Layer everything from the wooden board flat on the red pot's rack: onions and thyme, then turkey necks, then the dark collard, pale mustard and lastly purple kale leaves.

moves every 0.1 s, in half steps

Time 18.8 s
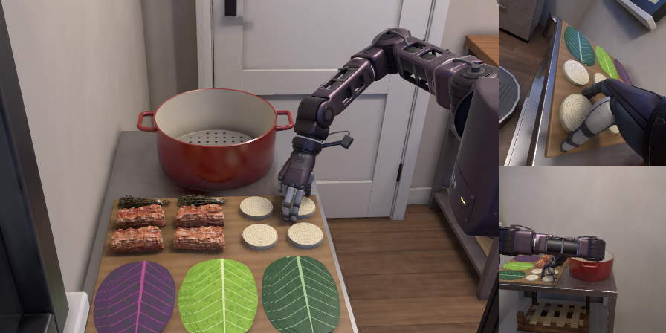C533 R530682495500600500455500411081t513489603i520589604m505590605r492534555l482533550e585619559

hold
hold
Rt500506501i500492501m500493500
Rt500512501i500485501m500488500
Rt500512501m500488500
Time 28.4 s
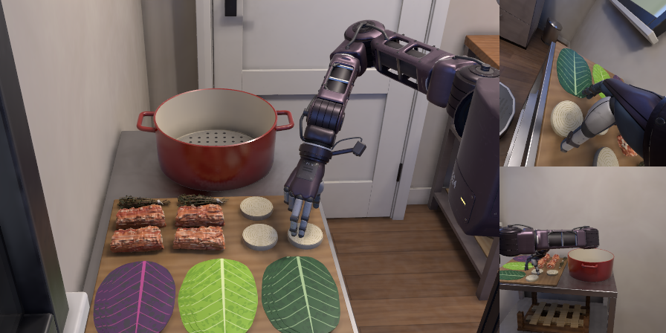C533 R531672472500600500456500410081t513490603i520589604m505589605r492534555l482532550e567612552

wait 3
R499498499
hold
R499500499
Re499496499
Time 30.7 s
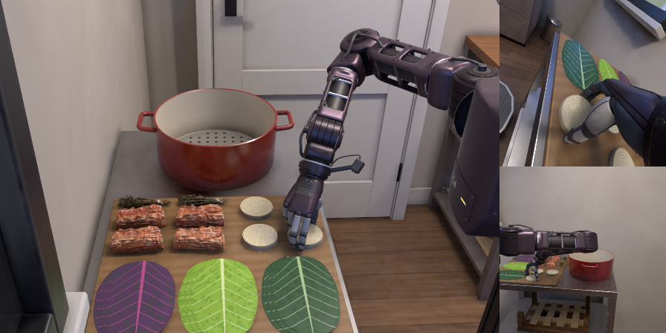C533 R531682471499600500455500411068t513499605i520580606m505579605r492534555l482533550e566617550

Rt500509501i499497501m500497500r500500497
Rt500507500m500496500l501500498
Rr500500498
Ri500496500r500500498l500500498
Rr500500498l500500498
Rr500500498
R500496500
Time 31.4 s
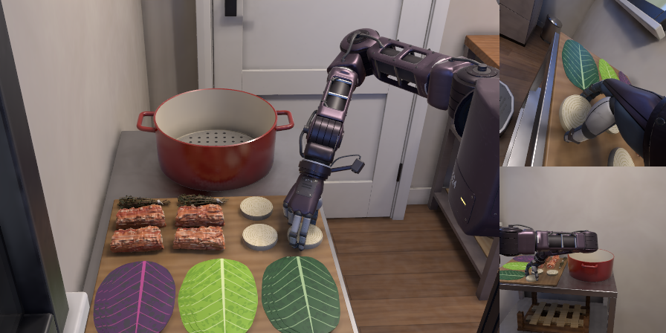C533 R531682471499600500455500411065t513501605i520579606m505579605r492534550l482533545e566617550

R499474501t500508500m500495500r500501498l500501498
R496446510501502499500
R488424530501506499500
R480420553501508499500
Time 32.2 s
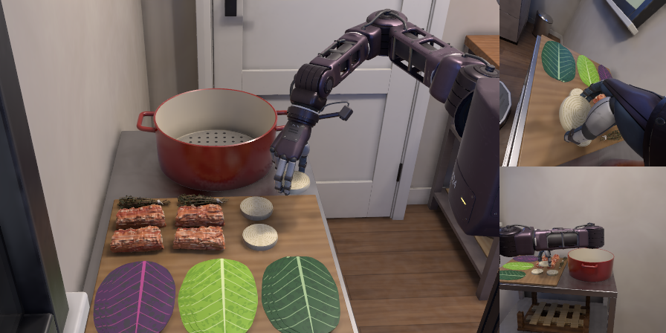C533 R524661488501600501448501415065t513501605i520578606m505578605r492535548l482535543e579607557

R462456596504512498500
R463458597503510497500
R463458597501510499500
R462460596503510500500
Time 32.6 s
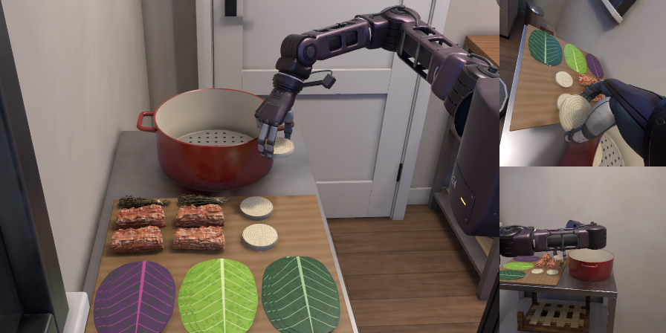C533 R516651510502600502441503419065t513501605i520578606m505578605r492535548l482535543e585606559

R461460597504512498500
R462464599504512498500
R461474600504512498500
R461490600504512498500
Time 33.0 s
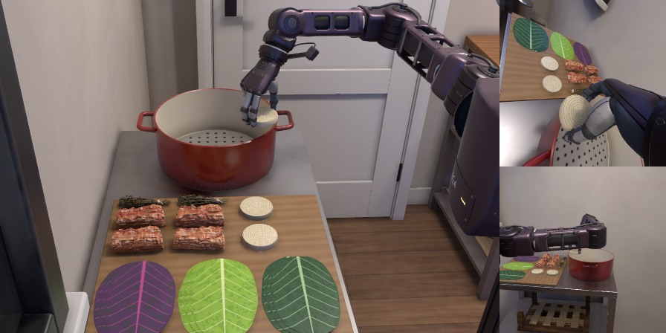C533 R508644531503600504435505424065t513501605i520578606m505578605r492535548l482535543e585605559

R465522590504512498500e474496492
R470556576504512498500
R480586547504510498500
R491604522
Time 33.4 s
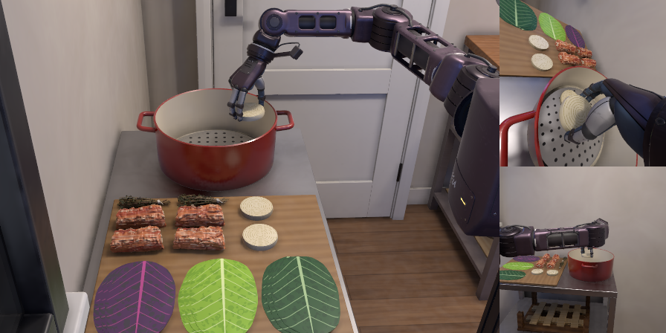C533 R502653546505600505429507430065t513501605i520578606m505578605r492535548l482535543e580606558

R499612504503504500500
R501608499503504500500t500509500i499495500m500494499r499501499
R503588497
R503564497
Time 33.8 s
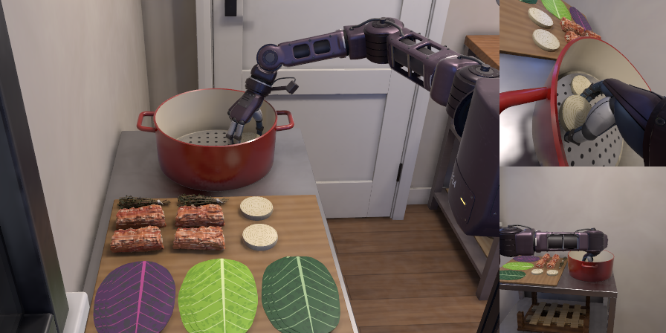C533 R502674547506600506428509431064t513501604i520577605m505577605r491536547l482535543e578613557

R501542499
R500530497t500507500i500497500m500497500e493504496
R500516497t500502500i500499500m500499500
Rt500499500i500501500m500501500
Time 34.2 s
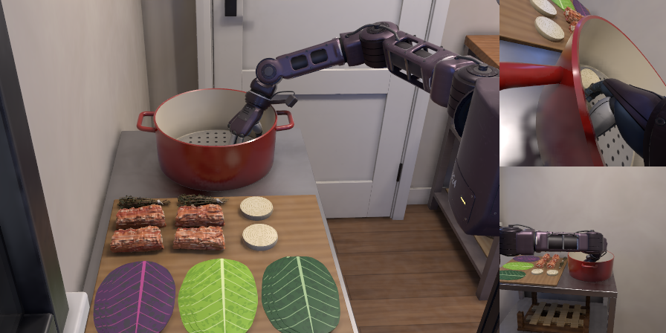C533 R502681547506600506428508431065t513500604i520578605m505578605r491536547l482535543e576614556

Rt500497500i500503500m500503500
Rt500495500i500505500m500505500
Rt500494500i500506500m500507500r500499504l500499503
Rt500496500m500505500r500499503
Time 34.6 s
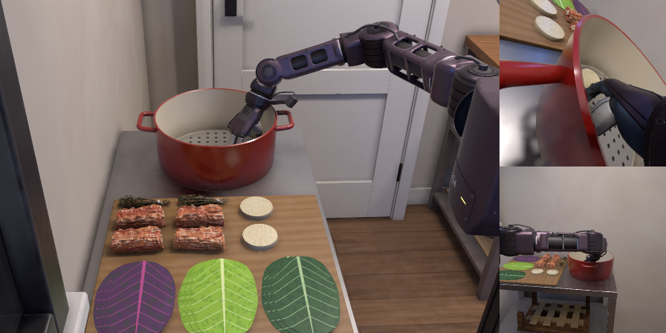C533 R502681547506600506428508431075t513495604i520583605m505582605r491536548l482535543e576614556

Rt500499500m500502500r501498506l501498505
Rr500500503l500500503
Rr500501503l500500503
Rr500500502l500500501
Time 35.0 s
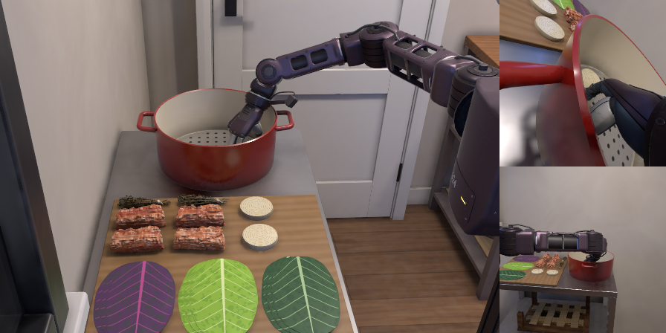C533 R502681547506600506428508431078t513494604i520585605m505585605r491535553l481534548e576614556

Rl500500501
Rl501500501
Rr500500501
R501484499500502500500r500500501
R501456499500504500500
R503424494499506501500r500499501l500499501
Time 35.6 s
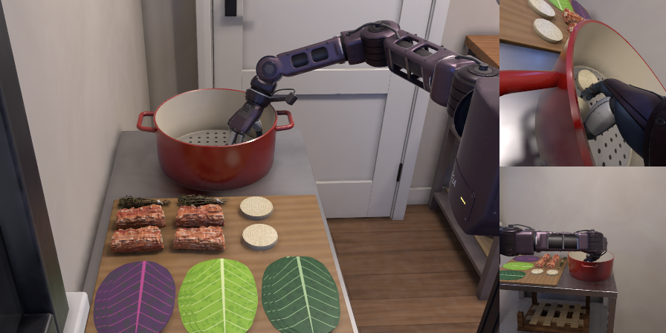C533 R502678547506600506427508432078t513494604i520585605m505585605r492534555l482533549e577613557

R501400490500508503500
R504390479500512503500
R503392462499516501500
R507404440499520501500t500496499i500504499m500505500
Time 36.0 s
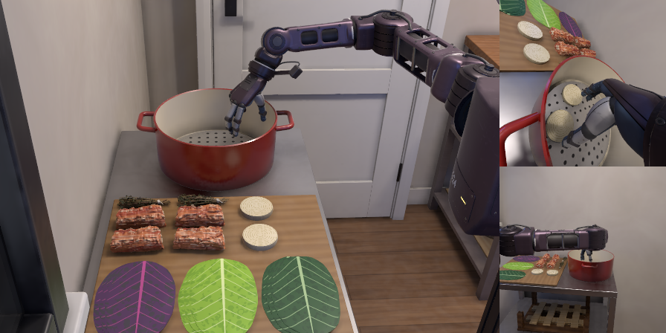C533 R502660545505600505423507437078t512494604i520585605m505585605r492534556l482532550e583608558

R507424416499522501500
R511452398497524503500t500496499i500504499e506480500
R511478386496526504500e497482497
R510500384496526504500
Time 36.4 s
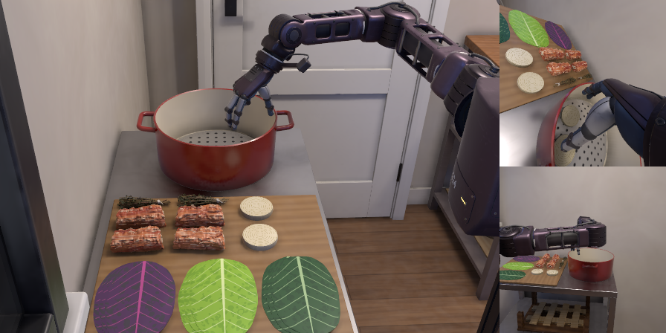C533 R504647528504600504414505449081t512490603i520589604m505589605r492534556l482532550e584604559

R510516384497526503500
R509534388497526503500
R511552395497524503500
R509570415497522503500
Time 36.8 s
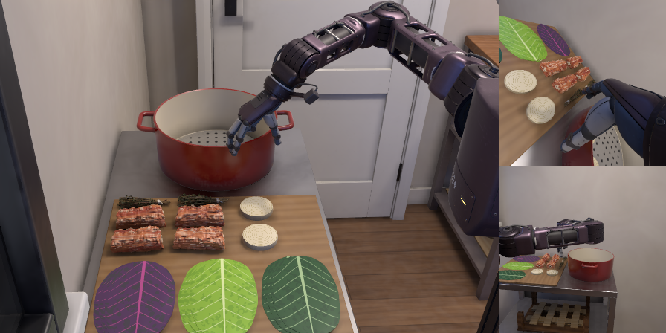C533 R505651506501600502406502465081t512489603i520590604m505589605r492534556l482532550e576603556

R506588435497518503500
R504588460497514503500
R502574480e478528491
R501548493499504501500e490514496
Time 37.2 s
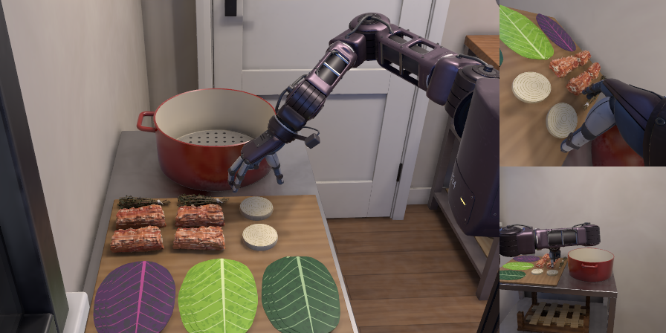C533 R507668494500600501403500476081t512489603i520589604m505589605r492534556l482532550e568609552

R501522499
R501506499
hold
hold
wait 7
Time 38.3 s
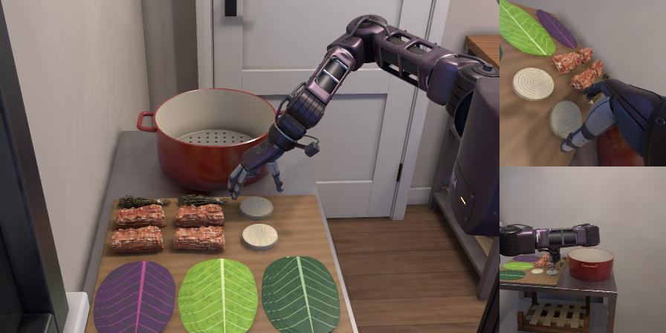C533 R507672494500600500403500477081t512489603i520589604m505589605r492534556l482532550e568609552

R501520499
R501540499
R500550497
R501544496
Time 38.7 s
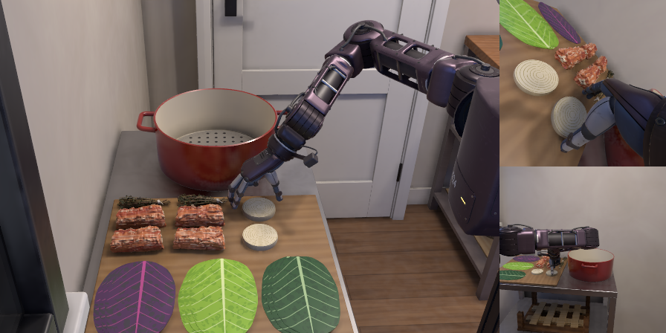C533 R507680494500600500403500477081t512489603i520589604m505589605r492534556l482532550e567613551

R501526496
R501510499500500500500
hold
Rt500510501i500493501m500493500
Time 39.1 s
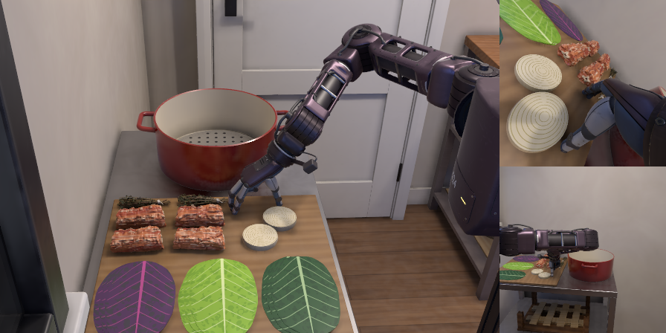C533 R507682494500600500403500477081t512489603i520589604m505589605r492534556l482532550e566614551

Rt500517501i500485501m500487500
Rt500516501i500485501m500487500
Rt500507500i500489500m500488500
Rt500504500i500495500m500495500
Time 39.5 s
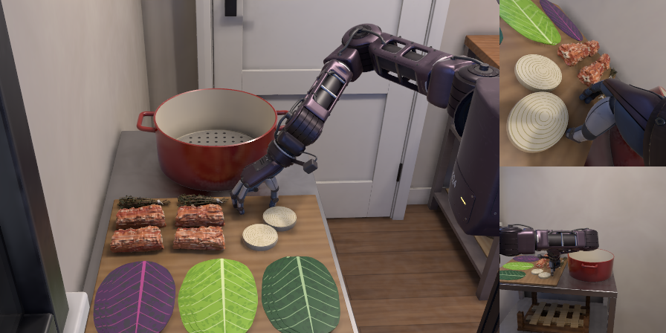C533 R507682494500600500403500477055t513505604i520573605m505574605r492534556l482532550e566614551

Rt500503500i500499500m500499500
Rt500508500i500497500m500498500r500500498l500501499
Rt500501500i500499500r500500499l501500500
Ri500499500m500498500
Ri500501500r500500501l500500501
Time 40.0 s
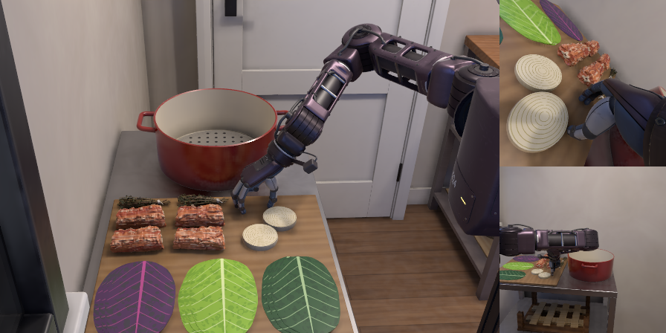C533 R507682494500600500403500477050t512508604i520571605m505572605r492534555l483533550e566614551

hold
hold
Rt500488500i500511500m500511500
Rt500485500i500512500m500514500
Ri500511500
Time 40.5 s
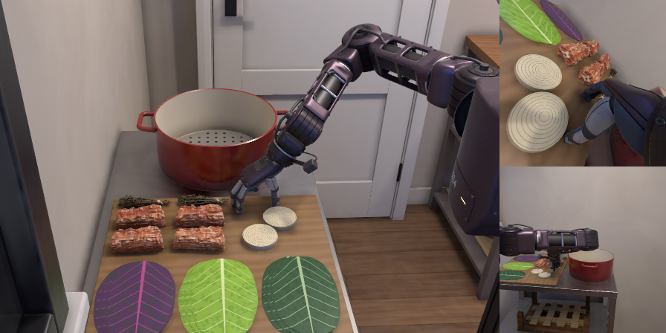C533 R507682494500600500403500477073t512496605i520581606m505582605r492534556l482533551e566614551

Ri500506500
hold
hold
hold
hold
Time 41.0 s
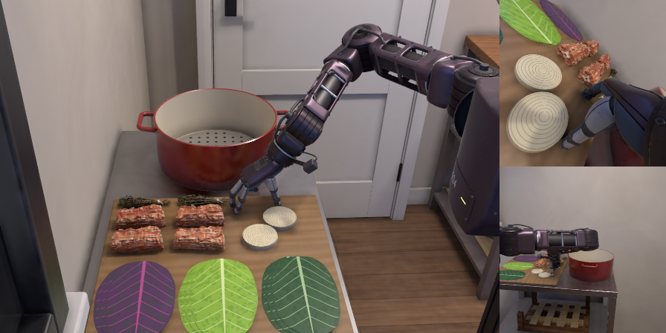C533 R507682494500600500403500477080t512493604i520586606m505585605r492534556l482533551e566614551

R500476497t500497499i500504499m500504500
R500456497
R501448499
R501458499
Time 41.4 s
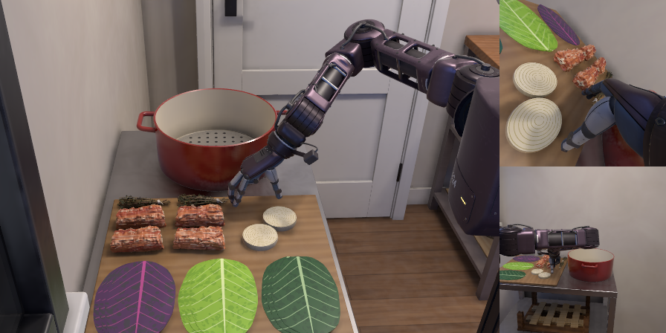C533 R507676494500600500403500477081t512490603i520588605m505589605r492534556l482533551e567612552

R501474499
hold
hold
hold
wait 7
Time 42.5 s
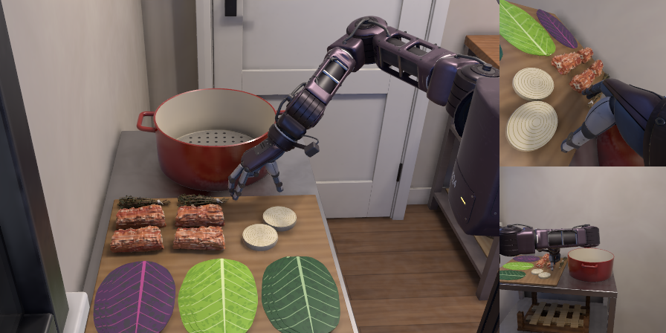C533 R507672494500600500403500477081t512490603i520588605m505589605r492534556l482533551e568610552

R522502482500510500500
R544508465500518500500e487506493
R559520454500524500500
R557530457500522500500
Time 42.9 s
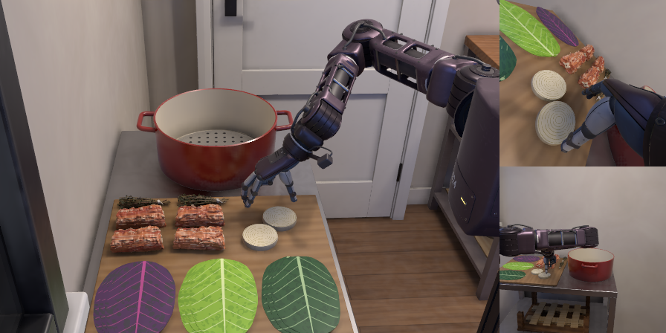C533 R513674489500600500401500487081t512490603i520588605m505589605r492534556l482533551e566612551

R540540469500516500500
R519544482
R507532493
hold
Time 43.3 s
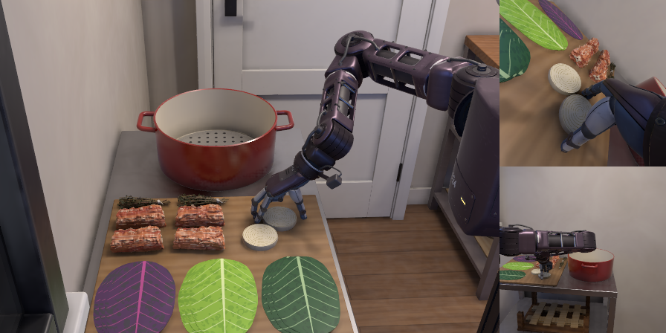C533 R519682485500600500400500494081t512490603i520588605m505589605r492534556l482533551e562618548

hold
Rt500509501i500495500m500494500
Rt500516501i500488500m500488500
Rt500515501i500489500m500488500
